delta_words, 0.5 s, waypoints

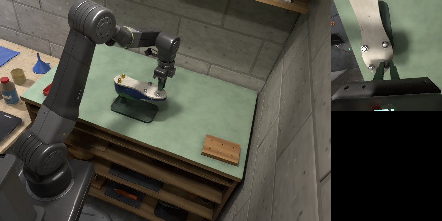R 82 787 932, -1 100 0, 42 1 91, 15. Base. Camera 962, 9 71 70, 99 -13 0

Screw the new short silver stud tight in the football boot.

R right 1 down 1 cw 62 close 15 B500499500
